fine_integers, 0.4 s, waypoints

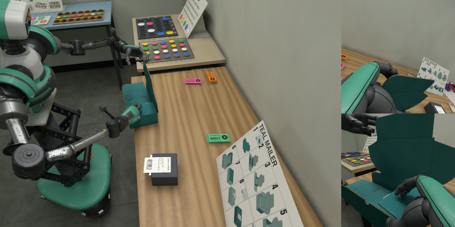R 479 -102 890, -7 72 -69, 86 39 33, 52, tips 16 18 125, 23 83 126, 6 87 125, -10 40 64, -21 39 58. L 549 75 1076, 7 -95 -32, -99 -4 -11, 70, tips 15 -4 124, 24 -89 125, 6 -90 125, -10 -40 66, -22 -39 59. Base. Camera 573 -974 1706, 10 71 -70, 99 -16 -3
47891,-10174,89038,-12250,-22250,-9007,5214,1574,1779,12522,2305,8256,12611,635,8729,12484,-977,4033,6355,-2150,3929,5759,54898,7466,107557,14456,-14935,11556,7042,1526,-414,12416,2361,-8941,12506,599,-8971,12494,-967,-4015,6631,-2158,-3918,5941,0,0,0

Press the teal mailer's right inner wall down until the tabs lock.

48069,-10110,88986,-12158,-22311,-9080,3799,1499,2255,12399,2284,7408,12462,630,7723,12423,-972,4028,5890,-2062,3981,5477,54903,7472,107549,14453,-14937,11555,6989,1543,-431,12383,2358,-8893,12508,597,-8971,12495,-968,-4017,6644,-2128,-3917,5858,-7,1,1
